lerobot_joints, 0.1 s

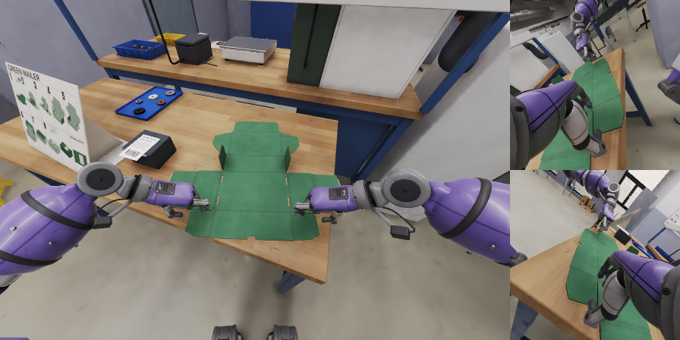R joints 59 71 -54 122 94 -43 -44, 378 -159 25, 3 14 -99, 24 96 14, 30, tips 16 15 107, 16 78 108, 6 43 75, -10 40 66. L joints 36 54 -18 116 89 -68 -53, 390 177 25, 3 -14 -99, -17 97 -15, 31, tips 16 -16 107, 16 -79 108, 6 -44 74, -10 -40 66. Torso joints 401. Base. Head 0 50. Camera 174 0 476, 64 0 -77, 0 -100 0
{"right_j1.pos": 58.6, "right_j2.pos": 70.6, "right_j3.pos": -54.0, "right_j4.pos": 121.6, "right_j5.pos": 93.8, "right_j6.pos": -43.3, "right_j7.pos": -43.9, "right_grip.pos": 32, "right_thumb_x.pos": 15.6, "right_thumb_y.pos": 15.3, "right_thumb_z.pos": 107.1, "right_index_x.pos": 15.8, "right_index_y.pos": 77.9, "right_index_z.pos": 108.0, "right_middle_x.pos": 6.2, "right_middle_y.pos": 43.4, "right_middle_z.pos": 74.7, "right_ring_x.pos": -9.9, "right_ring_y.pos": 40.1, "right_ring_z.pos": 65.7, "left_j1.pos": 36.3, "left_j2.pos": 54.3, "left_j3.pos": -18.2, "left_j4.pos": 116.0, "left_j5.pos": 89.4, "left_j6.pos": -68.2, "left_j7.pos": -52.5, "left_grip.pos": 32, "left_thumb_x.pos": 15.9, "left_thumb_y.pos": -15.6, "left_thumb_z.pos": 107.4, "left_index_x.pos": 15.8, "left_index_y.pos": -78.6, "left_index_z.pos": 107.7, "left_middle_x.pos": 6.2, "left_middle_y.pos": -43.7, "left_middle_z.pos": 74.2, "left_ring_x.pos": -9.9, "left_ring_y.pos": -40.1, "left_ring_z.pos": 66.0, "t1.pos": 400.6, "forward.pos": 0.0, "left.pos": 0.0, "turn_left.pos": 0.0, "pan.pos": 0.0, "tilt.pos": 50.0}

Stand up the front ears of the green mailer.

{"right_j1.pos": 58.5, "right_j2.pos": 70.6, "right_j3.pos": -54.1, "right_j4.pos": 121.5, "right_j5.pos": 93.8, "right_j6.pos": -43.2, "right_j7.pos": -44.1, "right_grip.pos": 32, "right_thumb_x.pos": 15.5, "right_thumb_y.pos": 15.4, "right_thumb_z.pos": 107.0, "right_index_x.pos": 15.6, "right_index_y.pos": 78.0, "right_index_z.pos": 107.9, "right_middle_x.pos": 6.2, "right_middle_y.pos": 43.5, "right_middle_z.pos": 74.8, "right_ring_x.pos": -10.0, "right_ring_y.pos": 40.5, "right_ring_z.pos": 65.5, "left_j1.pos": 36.3, "left_j2.pos": 54.2, "left_j3.pos": -18.4, "left_j4.pos": 115.8, "left_j5.pos": 89.2, "left_j6.pos": -68.2, "left_j7.pos": -52.7, "left_grip.pos": 32, "left_thumb_x.pos": 15.4, "left_thumb_y.pos": -14.6, "left_thumb_z.pos": 107.6, "left_index_x.pos": 15.7, "left_index_y.pos": -78.6, "left_index_z.pos": 107.6, "left_middle_x.pos": 6.2, "left_middle_y.pos": -43.7, "left_middle_z.pos": 74.3, "left_ring_x.pos": -9.9, "left_ring_y.pos": -40.3, "left_ring_z.pos": 65.2, "t1.pos": 400.8, "forward.pos": 0.1, "left.pos": 0.0, "turn_left.pos": 0.0, "pan.pos": 0.0, "tilt.pos": 50.0}
